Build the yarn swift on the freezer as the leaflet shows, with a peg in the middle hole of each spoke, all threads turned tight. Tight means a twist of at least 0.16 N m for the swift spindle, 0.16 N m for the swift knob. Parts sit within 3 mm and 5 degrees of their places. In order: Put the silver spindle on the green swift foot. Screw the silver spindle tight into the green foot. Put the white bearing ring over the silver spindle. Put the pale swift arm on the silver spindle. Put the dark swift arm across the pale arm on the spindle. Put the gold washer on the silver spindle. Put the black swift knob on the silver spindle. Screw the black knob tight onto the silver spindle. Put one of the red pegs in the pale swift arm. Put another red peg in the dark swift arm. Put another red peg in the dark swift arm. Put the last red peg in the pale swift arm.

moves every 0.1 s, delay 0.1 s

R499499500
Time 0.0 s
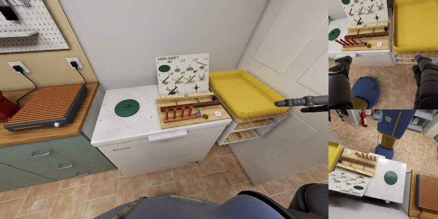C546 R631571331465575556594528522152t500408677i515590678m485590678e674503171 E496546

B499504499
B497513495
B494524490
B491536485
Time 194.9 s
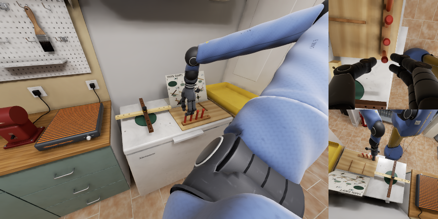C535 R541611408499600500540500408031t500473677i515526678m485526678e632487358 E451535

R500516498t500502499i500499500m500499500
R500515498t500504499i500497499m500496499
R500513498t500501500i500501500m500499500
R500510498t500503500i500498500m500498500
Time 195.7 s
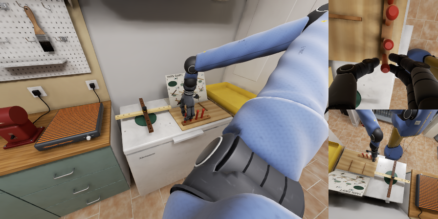C535 R541620407499600500540500408021t500479676i515523677m485522678e631492362 E451535

Rt500503501i500497501m500495500
Rt500503501i500496501
Rt500504500i500495500m500496500
Rt500505500i500495500m500495500
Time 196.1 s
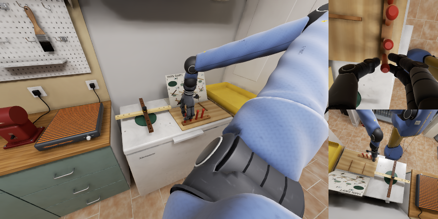C535 R541620408499600500540500408014t500483677i515519678m485518678e631492362 E451535

Rt500505500i500494500m500495500
Rt500505500i500495500m500495500
Rt500505500i500495500m500495500
Rt500500499i500499500m500495500
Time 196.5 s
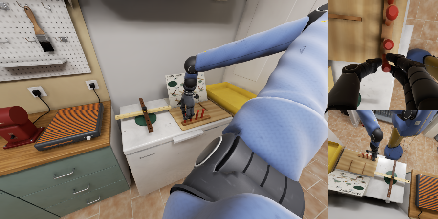C535 R541620408499600500540500408004t500487677i515514679m485513678e631492362 E451535

Rt500499500m500494500
Rt500504499i500497499m500498499
Rt500508497i500495498m500497498
R500498499t500510497i500494498
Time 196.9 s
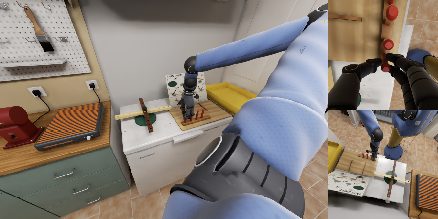C535 R541620408499600500540500408003t500487677i515514679m485511679e631492362 E451535

R500495499t500508497m500496498
R500491498i500493498m500495498
R500488498
R499486498
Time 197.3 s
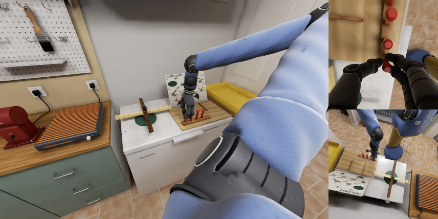C535 R542618407499600500540500408001t500489677i515514679m485511678e632491361 E451535

R499486499
R500486499
R500491499
hold
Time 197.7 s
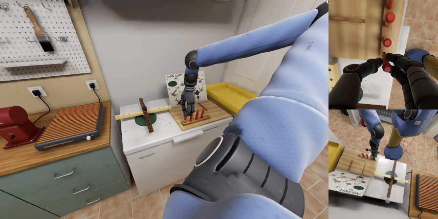C535 R541613408499600500540500408001t500489677i515514679m485511678e632488359 E451535

hold
hold
R499490498
R495482498502499500500
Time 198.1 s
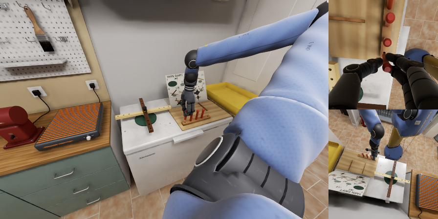C535 R541613407499600500540500408001t500489677i515514679m485511678e632488359 E451535

R482476499506497500500
R467475500509495501500
R458476500511493501500
R454477500513492501500i500492497e481492513
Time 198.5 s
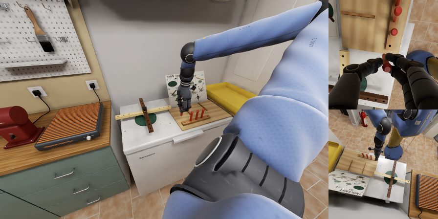C535 R529602408498599512546512412001t500489677i515514679m485511678e627484361 E451535

R452479500512491502500t500508497m500494498e477489513
R450482500510491502500t500509496i500491496m500494497
R451486501508491502500
R451489502506491502500
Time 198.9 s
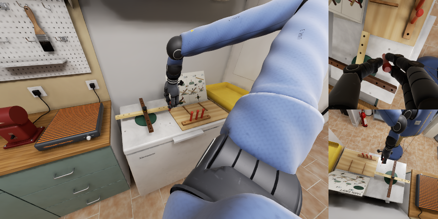C535 R508594409494596527557525422000t500489677i515513678m485510677e613476367 E451535

R452492502504491502500i500492497m500495498
R454494502503492502500
R459495502502493502500
R465497501501494502500
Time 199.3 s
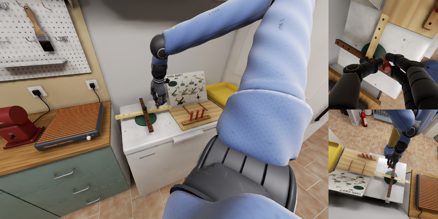C535 R488592410490595530566529430000t500489676i515514678m485509677e595468373 E451535

R467497501501494501500
R464498501500493501500
R457498502499492500500
R451499503498491499500
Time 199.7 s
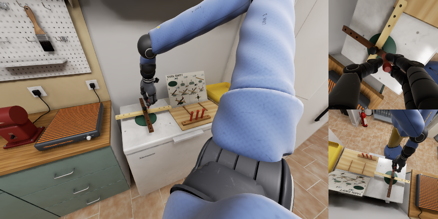C535 R471592411487595529572529437000t500489676i515514678m485509677e579463377 E451535

R448500503496491498500
R448501504495491497500
R448501504493491495500
R450501503491491493500
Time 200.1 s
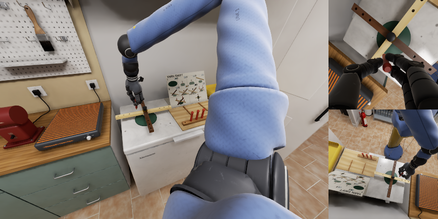C535 R449593412491598519582518446000t500489676i515514678m485509677e553459380 E451535

R455502503491492493500
R461502503491493493500t500507497i500493497m500496499e443508507
R466504502491494493500m500497499e453522516
R471511501493496494500t500506498i500494498e462534524
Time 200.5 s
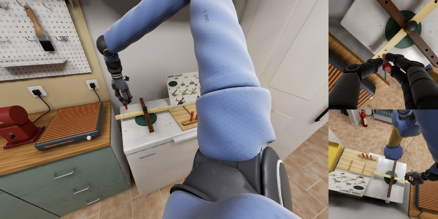C535 R431595414502600505589501454000t500489676i515514678m485509677e528462383 E451535

R480516500495497495500t500507497i500493497e472537525
R491514499e487528519
R498509498e497518512
R500502498
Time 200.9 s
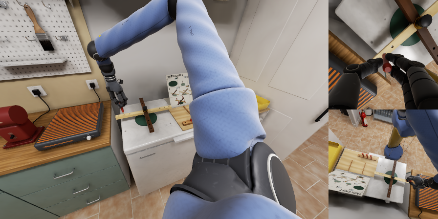C535 R426601413506600500590494456000t500489676i515514678m485509677e521473389 E451535

R500499498
hold
hold
hold
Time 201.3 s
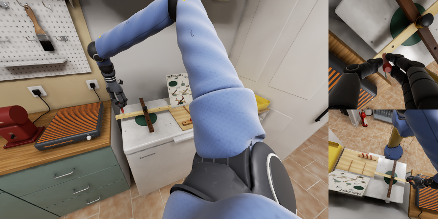C535 R426602414506600500590495456000t500489676i515514678m485509677e521473390 E451535

R502502499499500501500e503509507
R503505498e506515511
R503506499e504516511
R501504499e501514509
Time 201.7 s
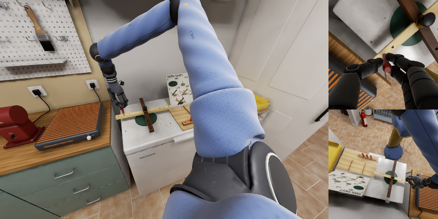C535 R427604414505600500590495456000t500489676i515514678m485509677e523477393 E451535

R500505498e499511507
R500506498
R500506498
R500506498
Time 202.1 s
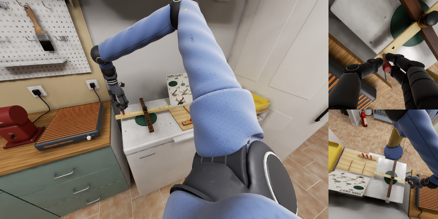C535 R427607414505600499590495456000t500489676i515514678m485509677e523480394 E451535

hold
R500500499
hold
hold
hold
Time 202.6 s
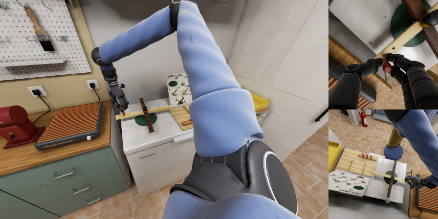C535 R427608414505600500590495456000t500489676i515514678m485509677e523481395 E451535

hold
hold
R500498497
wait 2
R500499499
hold
Rt500505498i500495498m500498499
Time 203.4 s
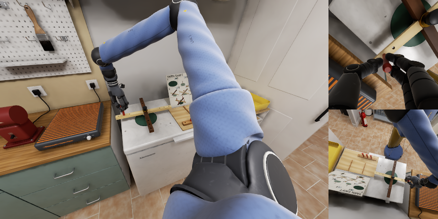C535 R427608414505600500590495456000t500489676i515514678m485509677e523480395 E451535

Rt500495499i500503499m500507500
Rt500485500i500511500m500516501
Rt500481500i500514500m500518501
Ri500513500m500517501
Ri500507500m500509500
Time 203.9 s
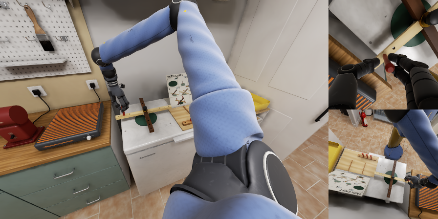C535 R427608414505600500590495456023t500477676i515523678m485522678e523481395 E451535

Ri500502500m500503500
Rm500499500
R500494498i500499500
R500486498
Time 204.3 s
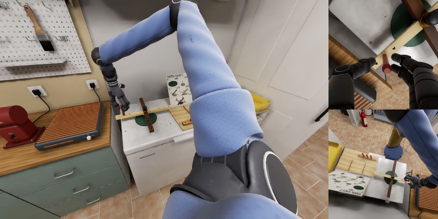C535 R427608414505600499590495456037t500470676i515529678m485529678e523480395 E451535

R504474498501501501500
R511463498503502502500e521488495
R525466498506503504500
R541478497509506507500
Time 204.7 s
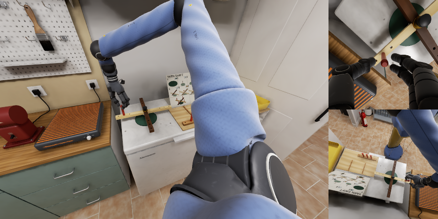C535 R429599413504600501589497455036t500470676i515529678m485528678e529476393 E451535

R552489496511508509500t500501500i500499500m500499500
R554493496511508510500t500504499i500496499m500496499e579516501
R552494496510508508500t500501500i500499500m500499500e573521500
R552496496508508505500i500501500m500501500e565523498
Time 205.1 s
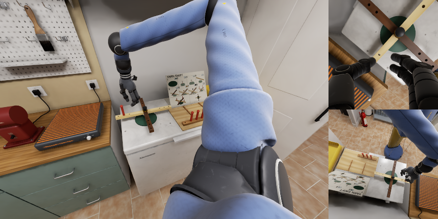C535 R451592413489598519582519446033t500472676i515527678m485526678e568480392 E451535

R552496496506508503500e560524495
R553497496504509502500e556527494
R552497497503509501500i500500501e552530494
R549498497502508499500e545531495
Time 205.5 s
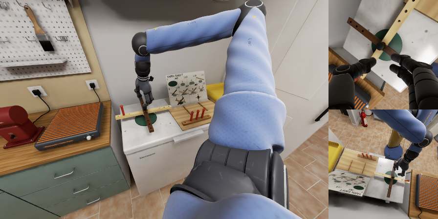C535 R474591412486595528573529438035t500471676i515528678m485528678e594492390 E451535

R543499497501507498500i500499500e536521492
R534499498500506498500e527504487
R530498498500505498500e523495484
R531498498499505498500e525505487
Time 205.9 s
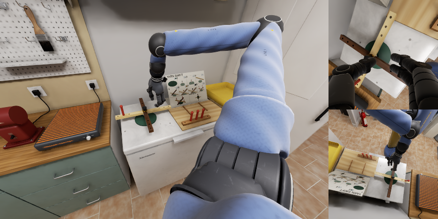C535 R491591412488594531567530432034t500471676i515527678m485528678e608496384 E451535

R533498498499506498500
R532500499499506499500e526524493
R529500499498505499500e524515489
R527499498498505498500e520505487
